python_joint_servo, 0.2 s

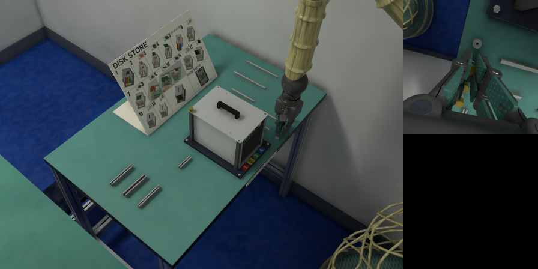R joints 131 16 -14 130 16 1 -93, 499 -389 31, 0 0 -100, 83 -56 1, 9. Torso joints 693. Base. Camera 699 627 1187, 6 -63 -77, -99 -10 0
arm.servo_j([2.293, 0.284, -0.241, 2.264, 0.285, 0.012, -1.630])
arm.gripper.move(0.009)
torso.move(0.693)
base.move(0.000, 0.000, 0.000)

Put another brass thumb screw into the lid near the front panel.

arm.gripper.move(0.000)
base.move(0.000, 0.000, 0.001)
